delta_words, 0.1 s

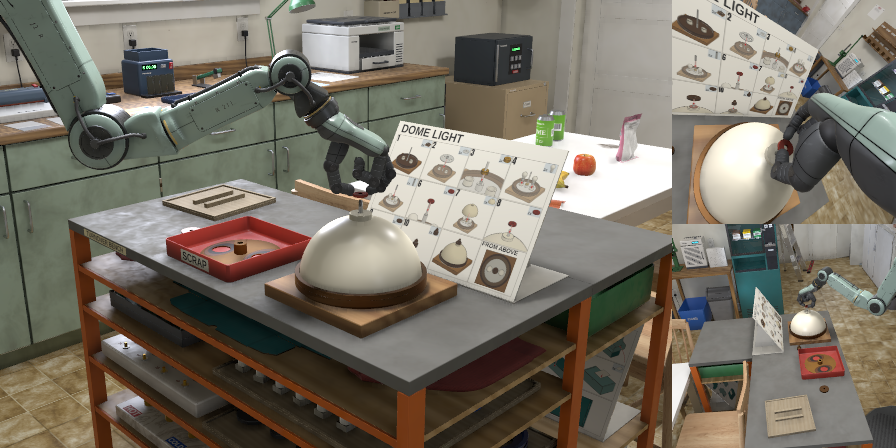R 41 411 1396, 0 100 0, 100 0 7, 10, tips 23 36 129, 24 76 130, 8 54 76, -14 51 68. Base. Camera 606, 0 31 95, 100 1 0

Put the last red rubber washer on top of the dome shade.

R down 5 close 10t501511495i502489495m500500500r500500501 B500500500
